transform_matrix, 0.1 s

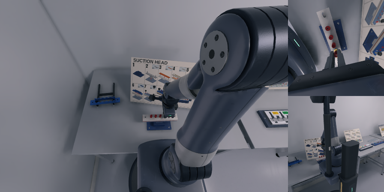R 306 23 117, 0 0 -100, 100 0 0, 11. Base. Head -2 56. Camera 11 151 744, 56 -2 -83, -3 -100 0
matrix: 0.002 1.000 0.004 0.306 1.000 -0.002 0.004 0.023 0.004 0.004 -1.000 0.117; gripper: 0.011
base: 0.000 0.000 0.000
head: -0.034 0.978

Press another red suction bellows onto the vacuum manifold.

matrix: 0.002 1.000 0.004 0.306 1.000 -0.002 0.004 0.024 0.004 0.004 -1.000 0.113; gripper: 0.000
base: 0.000 0.000 0.001
